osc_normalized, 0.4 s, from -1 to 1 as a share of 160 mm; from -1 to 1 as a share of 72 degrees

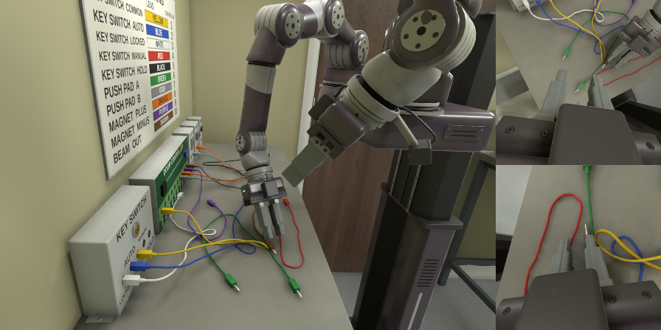R 283 167 36, -26 51 -82, 91 42 -3, 21. L 275 333 260, 46 -34 -82, -58 -82 2, 31. Base. Camera 364 727 419, -2 -93 -36, -100 1 4

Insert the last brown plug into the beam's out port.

[0.063, 0.032, -0.021, 0.000, 0.000, 0.000, 0.56, 0.000, -0.003, 0.001, 0.000, 0.000, 0.000, 0.34, 0.000, 0.000, 0.000]
